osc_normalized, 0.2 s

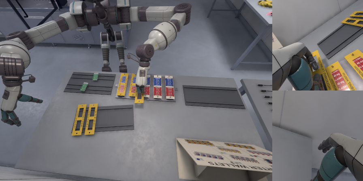R 949 -356 159, -1 0 -100, 86 -51 0, 119, tips 21 -14 152, 30 130 154, 6 130 154. L 806 261 72, 4 0 -100, -99 14 -4, 3, tips 24 -40 133, 27 -73 136, 9 -54 87. Base. Camera 1284 214 761, -57 2 -82, 8 100 -3

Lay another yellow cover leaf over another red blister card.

[0.000, 0.000, 0.000, 0.000, 0.000, 0.000, -1.00, 0.000, 0.000, 0.000, 0.000, 0.000, 0.000, 0.000, 0.000, 0.000, -0.181, 0.298, -0.013, 0.009, 0.007, -0.028, 0.97, 0.000, 0.000, 0.000, 0.000, 0.000, 0.000, 0.000, 0.000, 0.000, 0.000, 0.000, 0.000]
